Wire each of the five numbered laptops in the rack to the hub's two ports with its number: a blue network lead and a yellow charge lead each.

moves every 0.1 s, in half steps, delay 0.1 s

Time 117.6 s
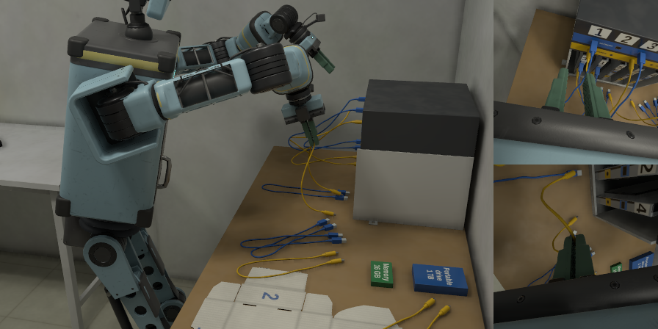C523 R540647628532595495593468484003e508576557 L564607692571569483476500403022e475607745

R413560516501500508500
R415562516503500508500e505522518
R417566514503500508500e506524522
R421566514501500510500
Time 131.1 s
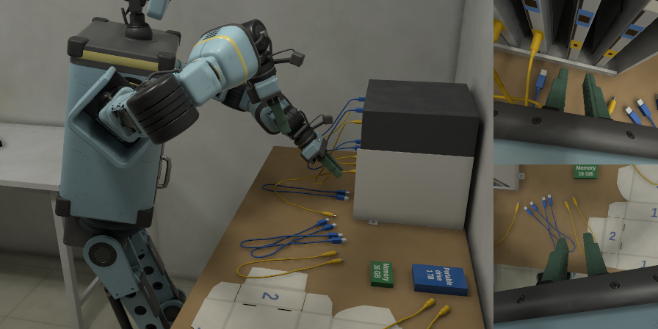C523 R519607550539592501506499400022e461574484 L563674632570569482478498403022e490637709

L455548431500494500500
L462540441e498528448
L471532452500498500500e499518458
L484520473500498500500
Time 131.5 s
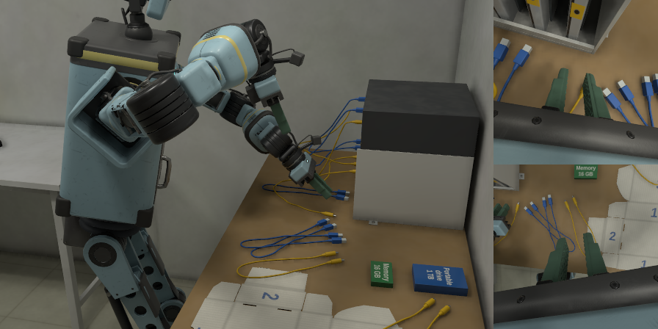C523 R519607550539592501506499400022e461574484 L554683618570569485481498402022e489643698

L491508491
R500500500
hold
hold
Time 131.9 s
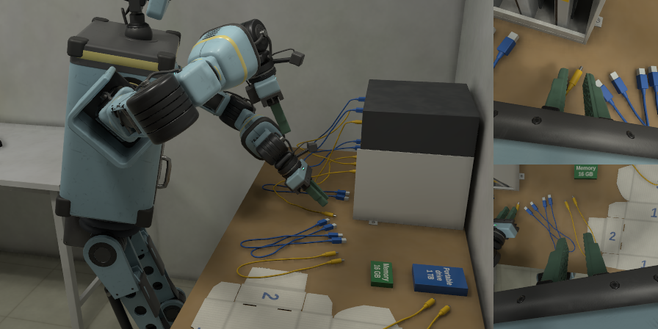C523 R519607550539592502506499400022e461574484 L553685616570570485482498402022e489644696

hold
L504504498500510500500
L508510495500522500500
L512514495500532500500
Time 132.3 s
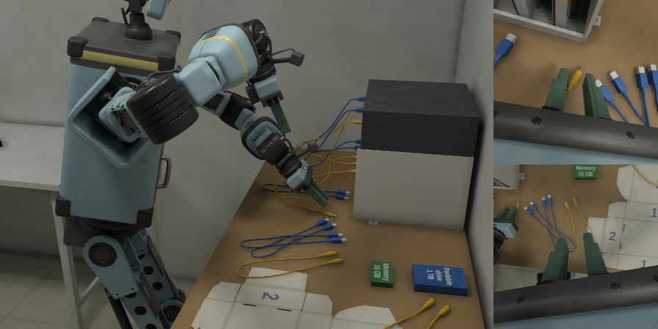C523 R519607550539592502506499400022e461574484 L554686615569570480474498403022e489644698

L510516493500536500500
L508518495500532500500
L506520496500524500500
L504524498500514500500
